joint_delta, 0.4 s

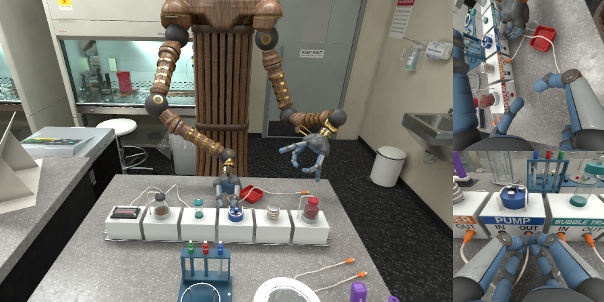R joints 13 56 -119 79 -13 -71 -111, 769 59 49, 90 2 -45, -30 -72 -63, 0, tips 0 -6 175, 9 2 178, 2 12 177, -12 -3 179. L joints 80 19 -57 105 58 -99 19, 616 373 176, 35 -56 -75, -90 -43 -9, 36, tips 0 28 163, 146 0 157, 0 -28 163, -144 0 160. Torso joints 491. Base. Camera 1658 66 812, -88 -2 -47, -3 100 2

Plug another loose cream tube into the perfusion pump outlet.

R500500500501501499499500t500519485i463498469m498464471r538503468 L504501495501488493493501i500500500m500500500r497500497 B500500500
